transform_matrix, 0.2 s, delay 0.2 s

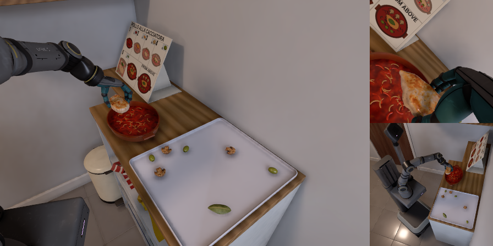R 285 452 137, 0 0 -100, 93 36 0, 49, tips 13 9 105, 18 71 106, 3 71 105. Base. Camera 395 -193 524, 15 77 -62, 98 -20 -1
matrix: -0.363 0.932 0.003 0.285 0.932 0.363 0.001 0.452 0.000 0.004 -1.000 0.137; gripper: 0.049; thumb: 0.013 0.009 0.105; index: 0.018 0.071 0.106; middle: 0.003 0.071 0.105
base: 0.000 0.000 0.000

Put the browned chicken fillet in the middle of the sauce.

matrix: -0.390 0.921 -0.002 0.307 0.921 0.390 0.004 0.477 0.005 -0.001 -1.000 0.092; gripper: 0.035; thumb: 0.013 0.019 0.104; index: 0.018 0.066 0.106; middle: 0.003 0.067 0.105
